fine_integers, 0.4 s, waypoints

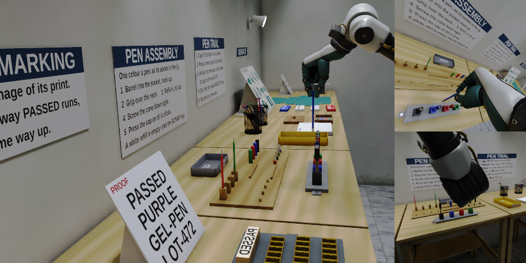R 457 -383 258, 9 -4 -99, 90 -43 10, 0, tips 15 38 124, 16 55 126, 6 44 72, -10 41 63, -21 39 57. Base. Camera 381 800 394, 33 -92 -20, -94 -33 -5
45700,-38333,25840,25834,16329,889,0,1507,3778,12444,1609,5510,12583,644,4390,7168,-975,4095,6331,-2089,3900,5742,0,0,0

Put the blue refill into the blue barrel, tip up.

44433,-38940,25167,26146,15934,733,0,1482,3986,12373,1624,5271,12509,641,4383,7187,-984,4090,6397,-2057,3897,5734,-8,-19,0
